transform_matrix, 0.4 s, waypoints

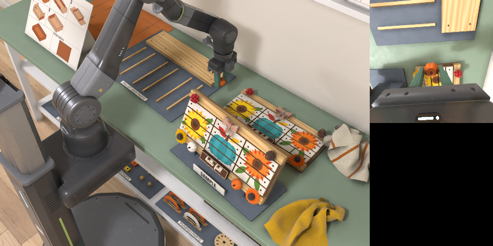R 586 -164 120, 0 0 -100, 100 -3 0, 36. Base. Camera -407 -930 1229, 49 48 -73, 68 -73 -2
matrix: 0.031 1.000 -0.003 0.586 1.000 -0.031 0.000 -0.164 0.000 -0.003 -1.000 0.120; gripper: 0.036
base: 0.000 0.000 0.000

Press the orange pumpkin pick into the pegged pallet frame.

matrix: 0.023 1.000 -0.010 0.558 1.000 -0.023 -0.010 -0.315 -0.010 -0.009 -1.000 0.121; gripper: 0.000
